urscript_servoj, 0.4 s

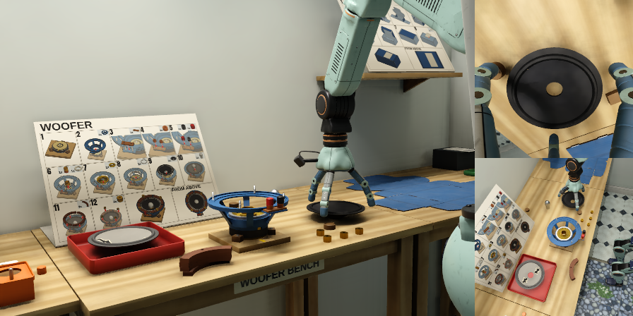R joints 14 42 100 3 31 46, 478 -131 33, 0 0 -100, 45 -90 0, 142, tips 0 -90 141, 78 45 142, -78 45 142. Torso joints 280. Base. Camera -349 746 321, 81 -57 -14, -58 -82 -3
servoj([0.2510, 0.7313, 1.7398, 0.0576, 0.5427, 0.8105])
rq_move(0)
set_thumb([0.000, -0.090, 0.141])
set_index([0.078, 0.045, 0.142])
set_middle([-0.078, 0.045, 0.142])
set_torso([0.280])
set_base([0.000, 0.000, 0.0000])

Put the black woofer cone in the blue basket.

servoj([0.2508, 0.7384, 1.7377, 0.0588, 0.5345, 0.8095])
set_thumb([0.000, -0.085, 0.145])
set_index([0.074, 0.043, 0.145])
set_middle([-0.075, 0.043, 0.144])
